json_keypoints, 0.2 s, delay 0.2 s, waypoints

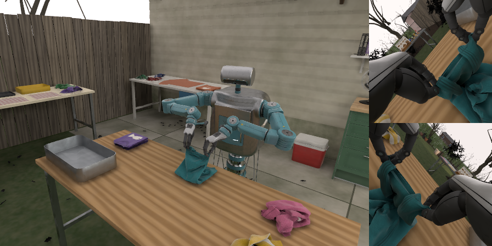R 533 -73 959, 24 8 -97, 91 31 26, 1, tips 16 41 123, 21 57 125, 5 56 125. L 535 71 960, 24 -9 -97, -90 35 -26, 1, tips 15 -41 123, 21 -56 124, 4 -57 124. Base. Camera 1557 704 1576, -74 -58 -34, -63 78 2
{"right": {"points": [504.4, -82.8, 1075.4, 524.0, -76.0, 956.8, 542.7, -69.6, 962.0], "thumb": [16.1, 41.3, 123.0], "index": [21.1, 57.5, 125.4], "middle": [4.6, 56.2, 124.7]}, "left": {"points": [506.6, 81.9, 1076.1, 526.0, 74.5, 957.4, 544.6, 67.4, 962.7], "thumb": [15.4, -40.9, 122.6], "index": [21.0, -56.1, 124.3], "middle": [3.8, -56.9, 124.4]}, "base": [0.0, 0.0, 0.000]}

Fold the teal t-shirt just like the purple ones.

{"right": {"points": [456.1, -84.5, 1038.2, 480.9, -76.2, 920.7, 499.0, -70.0, 926.7], "thumb": [16.1, 49.1, 120.1], "index": [20.8, 51.2, 123.0], "middle": [4.7, 53.6, 123.5]}, "left": {"points": [460.9, 85.9, 1039.1, 483.5, 76.8, 921.2, 501.4, 69.9, 926.9], "thumb": [16.7, -45.1, 120.8], "index": [21.0, -51.9, 122.9], "middle": [3.9, -55.5, 123.9]}, "base": [-0.3, 0.0, 0.000]}
